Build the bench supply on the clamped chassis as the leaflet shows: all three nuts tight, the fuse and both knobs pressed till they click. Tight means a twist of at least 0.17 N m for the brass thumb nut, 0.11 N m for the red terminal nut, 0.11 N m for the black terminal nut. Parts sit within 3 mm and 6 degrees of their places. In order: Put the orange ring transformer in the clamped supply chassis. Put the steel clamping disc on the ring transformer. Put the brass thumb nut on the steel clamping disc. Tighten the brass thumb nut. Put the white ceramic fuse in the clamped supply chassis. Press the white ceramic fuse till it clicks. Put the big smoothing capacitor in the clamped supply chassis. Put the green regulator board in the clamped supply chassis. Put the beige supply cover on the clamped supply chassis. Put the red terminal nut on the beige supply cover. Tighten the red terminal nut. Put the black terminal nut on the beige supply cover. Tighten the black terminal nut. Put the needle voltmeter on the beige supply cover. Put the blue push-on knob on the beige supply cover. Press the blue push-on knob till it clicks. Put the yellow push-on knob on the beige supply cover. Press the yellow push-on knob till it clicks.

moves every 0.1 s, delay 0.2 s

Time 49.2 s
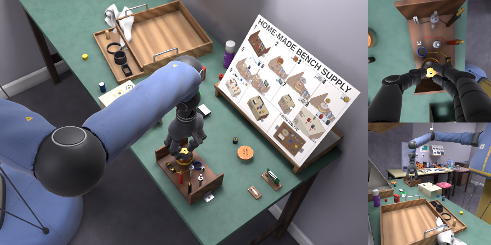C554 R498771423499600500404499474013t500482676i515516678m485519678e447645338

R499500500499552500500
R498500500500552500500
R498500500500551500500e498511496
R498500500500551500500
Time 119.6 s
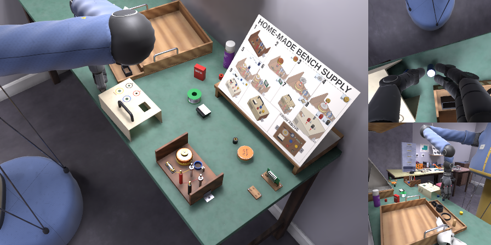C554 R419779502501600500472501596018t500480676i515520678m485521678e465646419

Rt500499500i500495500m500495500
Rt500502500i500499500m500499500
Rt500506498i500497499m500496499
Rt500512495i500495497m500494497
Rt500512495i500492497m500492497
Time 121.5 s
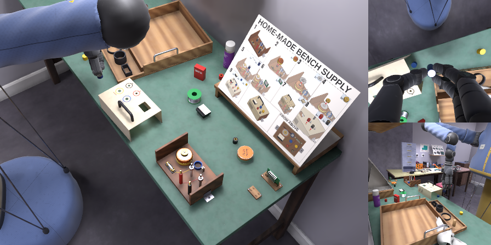C554 R420754501504600502476499597010t500485676i515517678m485516678e462625410

R535487463510515489500e494496434
R537494461511517488500e492503435
R537497462511518487500e491508438
R537499463511519488500e489511441
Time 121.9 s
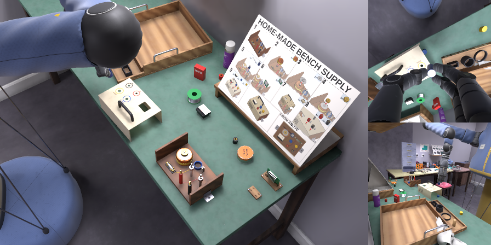C554 R432747489517598512492489599010t500485676i515517678m485516678e461623390

R537499463511520489500
R538499462510521490500
R538499462509521493500
R539499463507521496500e483511452
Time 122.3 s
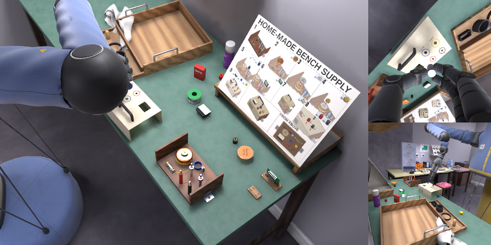C554 R451746471540590520519471594010t500485676i515517678m485516678e455628360

R539499463506521499500e481507454
R539498464505521503500e480505457
R540498462504521507500e480505462
R541497463502520510500e482502467
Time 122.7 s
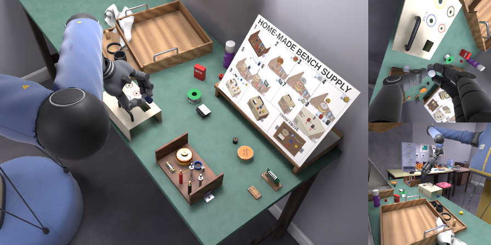C554 R468746454548586516545460580010t500485676i515517678m485516678e447631342

R541497463501520513500e485500474
R541497463501519515500e489499484
R542498463500519517500
R541502464499517518500
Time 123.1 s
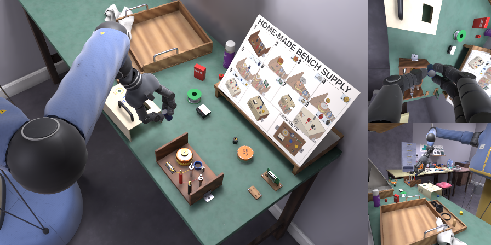C554 R483746439539592507569466564009t500485676i515517678m485516678e442631333

R540506465499516517500
R534513470499513514500e508507511
R526518477499510512500
R515524486499507509500
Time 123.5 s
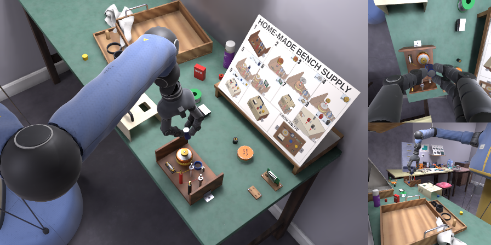C554 R501748422512599500591489541009t500485676i515517678m485516678e442632332

R507529492498506506500
R502533497
R500534500e507519508
R499528501500500500500e505515506
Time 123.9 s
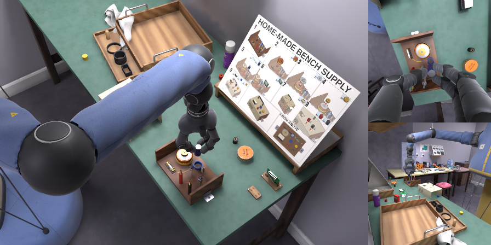C554 R507760416499600498595501532009t500485676i515517678m485516678e446638337

R499518501
R498508501
hold
hold
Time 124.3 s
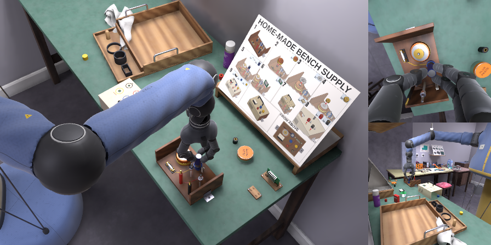C554 R508771415499600498595502531009t500485676i515517678m485516678e447643339

hold
hold
R499500500502500496500
R498502500503500494500
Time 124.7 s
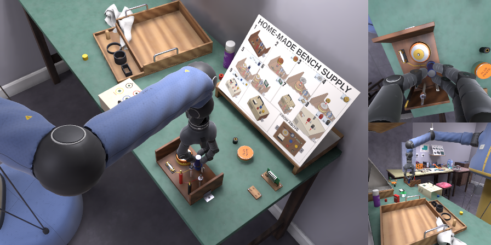C554 R507771416499600498595502531009t500485676i515517678m485516678e447643339

R497502500503500495500
R499500501
R499501501
R499503501
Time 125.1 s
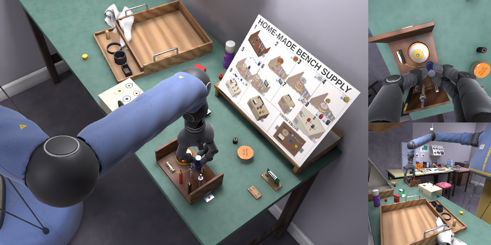C554 R507772416505600501595495532009t500485676i515517678m485516678e444644334

R499506501t500509497m500491497
R499508501
R498507501
R499503501
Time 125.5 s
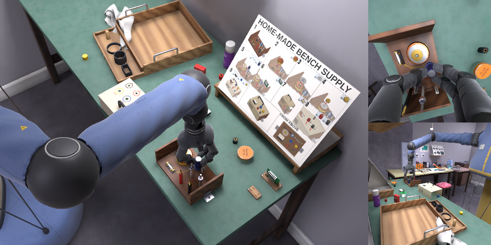C554 R507775416505600502595495531009t500484676i515516678m485516678e445646334

R499501500
hold
hold
R499499501t500505498i500496498m500496498
R500498501t500501500i500499500m500500501
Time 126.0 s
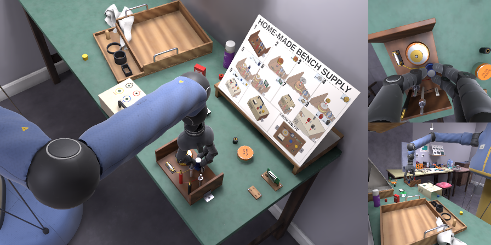C554 R507776416505600501595494532009t500484676i515516678m485515677e445646335

R500497502t500498500i500502500m500502500
Rt500497500i500503500m500503500
R499497501t500497500i500504500m500504500
Rt500495500i500505500m500505500
Ri500503500
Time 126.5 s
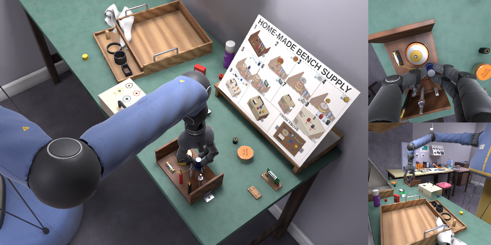C554 R508776416505600502595495531015t500481676i515519678m485518678e445646335

hold
R499497501t500501500i500499500m500500501
R499490500500500499500t500501500m500499500
R500482500500499498500m500499500e498491498
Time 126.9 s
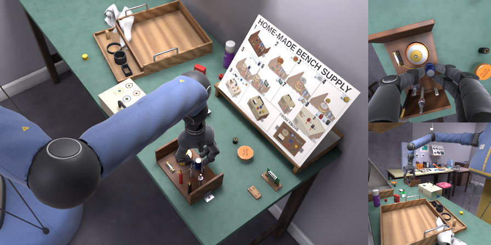C554 R508775416505600502595495531023t500477677i515522678m485522678e445646335

R503478500500499495500
R507479500500499493500
R512482498499498492500
R516485497499497490500
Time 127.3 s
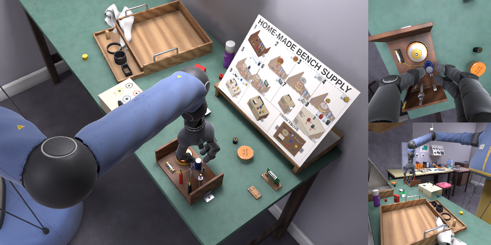C554 R509770416509600502594491532021t500478677i515521678m485521678e444643333

R521488497499497488500
R525490495499496486500e494500491
R535492494498495484500e496500494
R544494493498493484500e498505496
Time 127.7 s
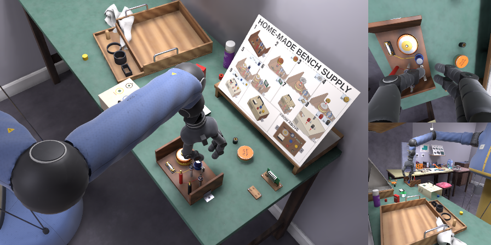C554 R518763414525597501590477537021t500478677i515521678m485521678e441640329

R549497492497492490500e505506506
R552499490496492498500e512503518
R552499492496492506500e520499533
R550500493497493513500
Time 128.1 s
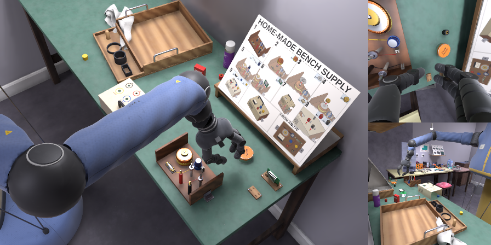C554 R537762410540592501581465547021t500478677i515521678m485521678e443641332

R545500493498494515500
R538501494498495514500
R531503495499496511500
R524507497499498509500
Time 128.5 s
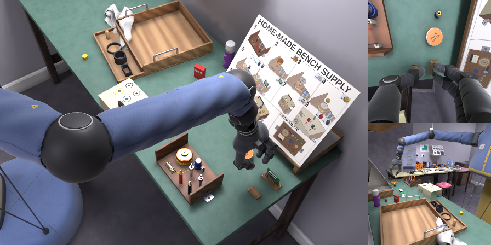C554 R557763406522598501581481556021t500478677i515521678m485521678e454642352

R516510497499499506500
R507511500
R501507500
R497503500
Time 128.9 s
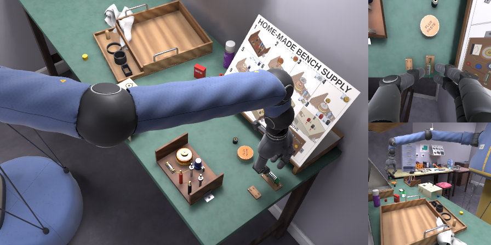C554 R566767405509600502581492558021t500478677i515521678m485521678e460647368

hold
hold
hold
hold
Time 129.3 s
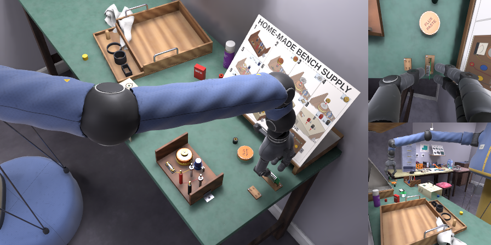C554 R566769405510599501581491558021t500478677i515521678m485521678e460647367

hold
hold
hold
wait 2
R498505499500500498500e501505499
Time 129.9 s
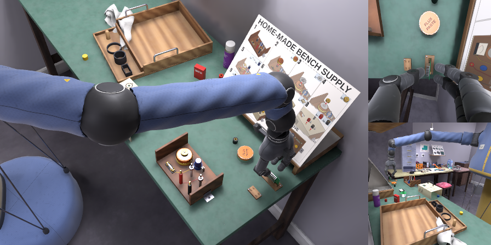C554 R566769405510599501581491558021t500478677i515521678m485521678e460647367

R497513498501500497500e499509494
R497515498502500496500
R497512500
R499506500501501497500
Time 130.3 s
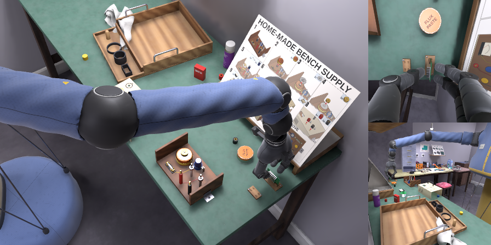C554 R566773404513599502580489558021t500478677i515521678m485521678e459648365

R499505502
hold
hold
hold
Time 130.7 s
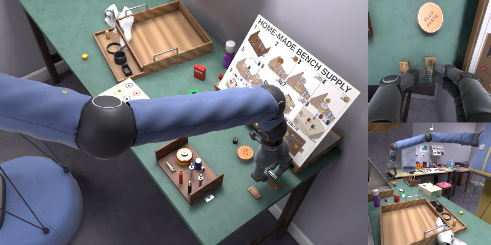C554 R566776404516599503580486558021t500478677i515521678m485521678e458651362

Rt500505500i500496500m500495500
hold
Rt500505500i500496500m500495500
Rt500505500i500496500m500495500
Rt500505500i500496500m500495500
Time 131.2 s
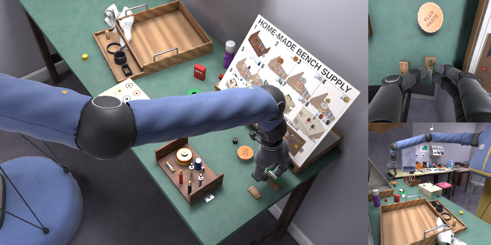C554 R566776404516599503580485558012t500482677i515518678m485517678e458651362

R498498500t500499500i500496500m500500499
Rt500502499i500499500m500498499
Rt500507497i500496498m500494498
Rt500512495i500493497m500490497
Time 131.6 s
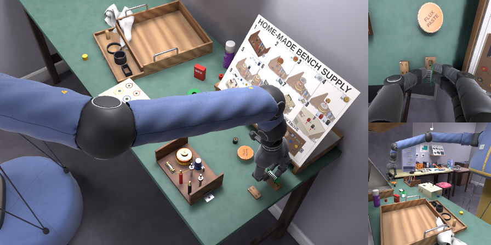C554 R566776404516599503580485558010t500483677i515515678m485516678e458651362

Rt500514494i500490496m500488496
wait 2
R498491501
R498483501
R494476501500500498500
R487476501500500495500
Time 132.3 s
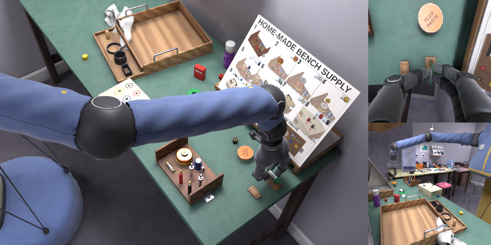C554 R566774404516599503580485558007t500485676i515515678m485515678e457649361

R477477501499500493500e485485466
R468479501499500490500e481485459
R459478503499500488500e476487453
R452479503499500487500e473490452
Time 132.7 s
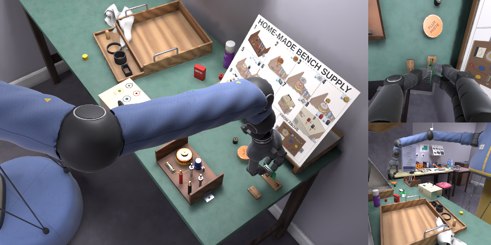C554 R558765404526597502579478558007t500485676i515515678m485514678e451642346

R449480503499500492500
R449481503
R451483503500500506500
R453487502500500512500e493490492
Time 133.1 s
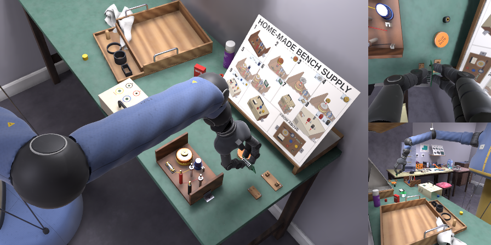C554 R538756406538592500575469558007t500485676i515515678m485514678e440637328

R459491503499500514500e500490502
R466497503499500514500e504495507
R474504502499500512500
R481508501500500510500
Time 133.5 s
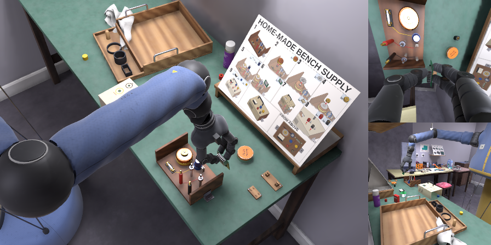C554 R520754406523597500579481558007t500485676i515515678m485514678e438633326

R487513501500500508500
R492517501499500507500
R496520501499500505500
R498520501
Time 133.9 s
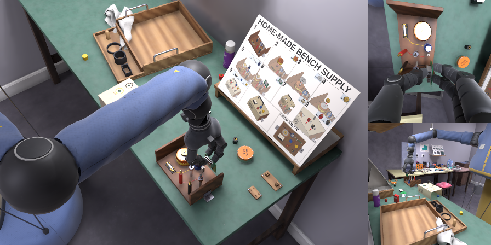C554 R514759406512599499581491558007t500485676i515515678m485514678e440636329

R498516501e504509504
R499510500e502505502
R499504501
hold
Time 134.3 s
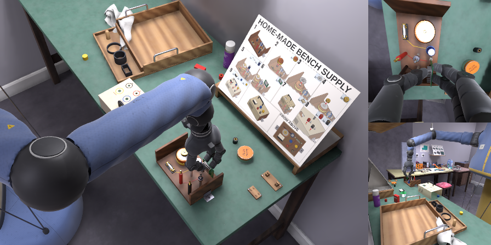C554 R514766407510600499581493558007t500485676i515515678m485514678e442639330

hold
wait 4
R499499501
hold
hold
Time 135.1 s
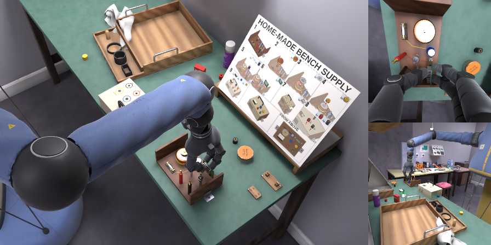C554 R514767407510600499581492558007t500485676i515515678m485514678e442639331

hold
R500498501
R500498501500499499500
R499499501
R498500500
R499502501
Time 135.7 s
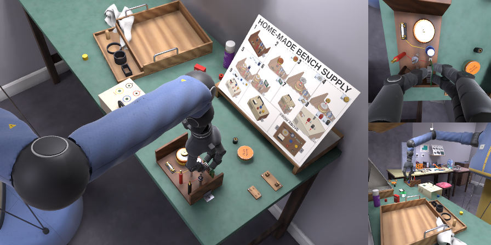C554 R514768407510599499580492559007t500485676i515515678m485514678e442639331

R499503501
R499506501
R499509500
R499511500
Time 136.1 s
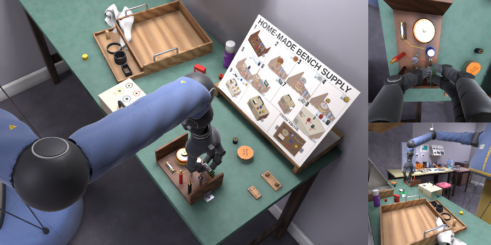C554 R514769407511599499580492559007t500485676i515515678m485514678e442640331

R499510501
R498506501
R498502501
hold
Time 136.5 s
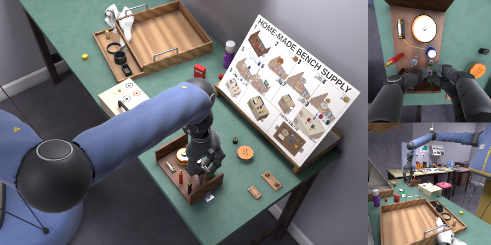C554 R514774407511599499580492559007t500485676i515515678m485514678e443643331

R498499501
hold
hold
R499498501t500509497i500492497m500492497
R500497501t500503499i500497499m500497499
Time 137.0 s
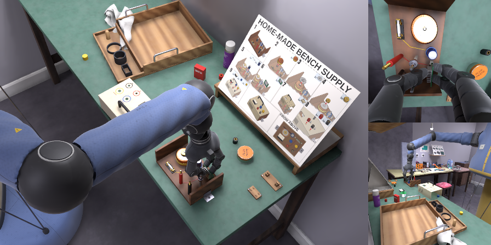C554 R514775407511599499580492559007t500486676i515515678m485514678e443643331

Rt500499500i500501500m500501500
R499497501t500498500i500502500m500502500
Rt500497500i500504500m500503500
Rm500503500
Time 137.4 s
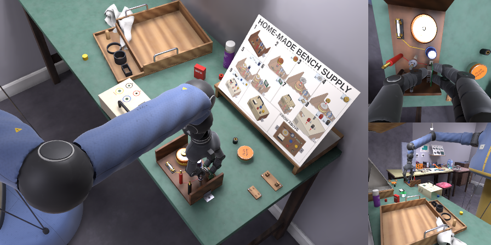C554 R514774407511599499580492559010t500483677i515516678m485516678e443643331

Rt500498500m500503500
Rt500498500
hold
R499496501t500496500i500503500m500503500
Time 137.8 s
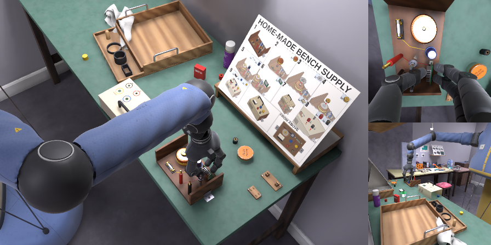C554 R514774407511599499580492559016t500481677i515519678m485519678e443643331

R499488501t500493500i500506500m500506500e500494501
R498479501i500506500
R498474501499497498500
R497474502499494497500
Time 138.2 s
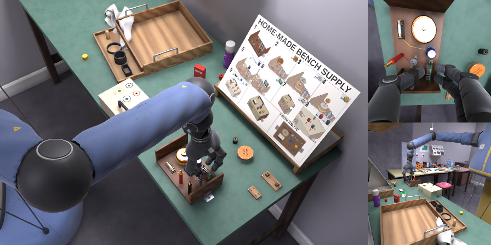C554 R514770407511599499580492559027t500474677i515524678m485524678e442640331

R494476504498491496500
R491478506497489494500
R487481509496486492500e493489492
R483482513496482491500e492489491
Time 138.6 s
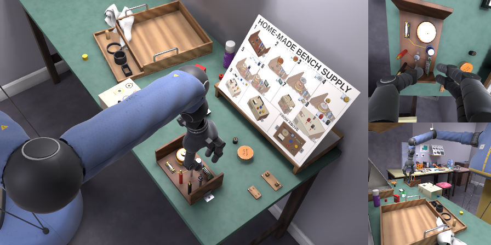C554 R512761408517598499572488569030t500473677i515525678m485525678e439636328

R476484518494476489500e493492492
R471485522492471487500e493493492
R467489524490467486500e495494495
R466492524488465486500e496497495
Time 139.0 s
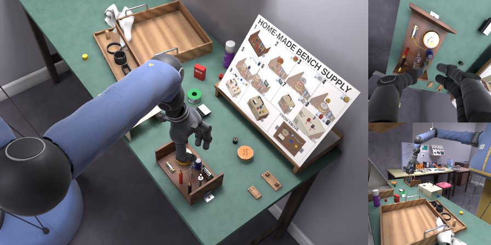C554 R504754415533594499543486589030t500473677i515525678m485525678e436631325

R466494525486463487500e499500498
R465495526484461488500e501499501
R465496527482459490500e504498506
R464496527480458492500e506495510
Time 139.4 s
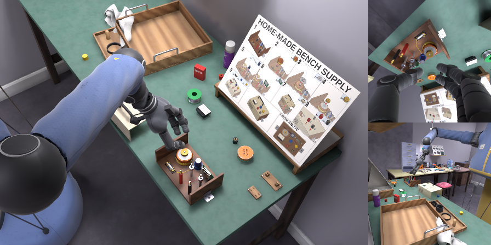C554 R491752425550587504488502599030t500473677i515525678m485525678e437629326

R465495528478457495500e509491517
R465494528477457499500e510491519
R466495527476459502500e513501520
R467495527476460505500e515498526
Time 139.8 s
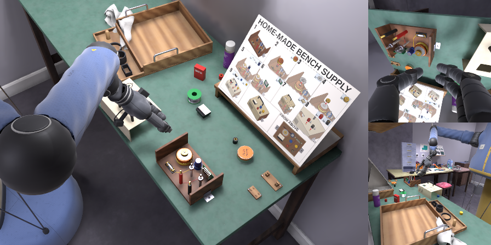C554 R476750437552585510434532568030t500473677i515526678m485525678e441625334

R468496526477462507500e516489535
R469495527477463509500e517480545
R469495527477465511500e518480552
R469496528478466512500e517480558
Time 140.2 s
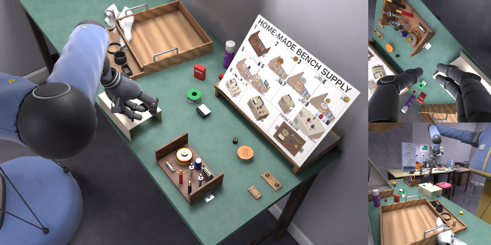C554 R465749446541591507410539517030t500473677i515526678m485525678e446622344

R468497529479468513500e515480563
R467498529480469514500e513483568
R468503527482474513500e510484568
R472507523486480511500e507492560
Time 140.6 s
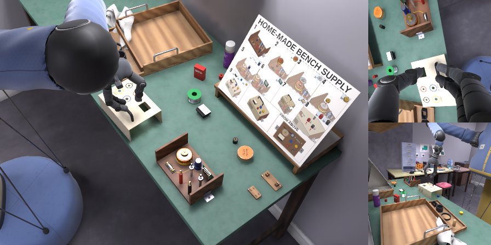C554 R451748458524597494410520461030t500473677i515526678m485525678e454613370

R483511514492489507500e505503537
R494511505
R499507500
R499502500500500500500
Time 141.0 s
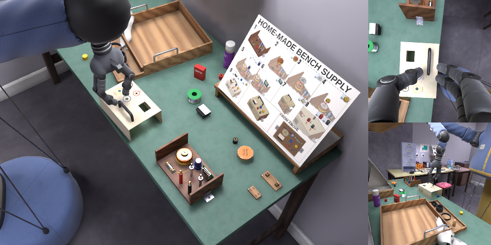C554 R442752465514597483422500438030t500473677i515526678m485525678e458610395

hold
hold
hold
R500507502
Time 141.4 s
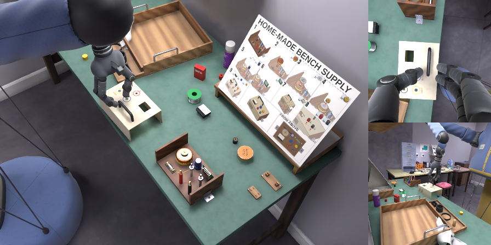C554 R442753465514597483422500438030t500473677i515526678m485525678e458610396

R501515502501500500500
R500516502
R499513501
R499509501500500500500
